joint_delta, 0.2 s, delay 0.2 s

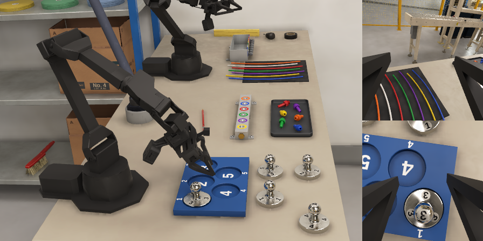R joints -17 -23 141 26 39 129, 353 -500 111, 49 14 -86, 29 -96 1, 50. L joints -77 -45 154 79 96 76, 272 507 258, 92 -37 -14, -36 -93 10, 66. Camera 611 -1611 777, -25 87 -42, 97 24 -8

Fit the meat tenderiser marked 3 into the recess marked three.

R421434568532538413500
